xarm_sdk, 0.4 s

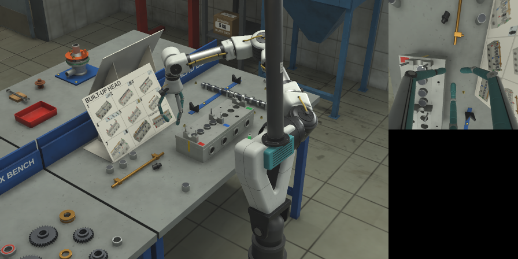R 639 -162 136, 0 0 -100, 94 -33 0, 43, tips 0 -28 199, 24 14 200, -24 14 200. Base. Camera -820 1219 1388, 58 -60 -54, -72 -69 -2
arm.set_servo_cartesian([639.4, -162.0, 136.1, -180.0, 0.3, 70.7])
arm.set_gripper_position(209)
arm.move_thumb(0.0, -28.0, 199.2)
arm.move_index(24.2, 14.0, 199.5)
arm.move_middle(-23.9, 14.0, 199.6)
base.move(0.0, 0.0, 0.0)

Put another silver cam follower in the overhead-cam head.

arm.set_servo_cartesian([683.8, -35.6, 109.1, -180.3, 0.0, 74.7])
arm.set_gripper_position(210)
arm.move_thumb(0.0, -28.1, 199.1)
arm.move_index(24.4, 14.0, 199.5)
arm.move_middle(-23.9, 14.2, 199.5)
base.move(0.0, 0.1, 0.0)
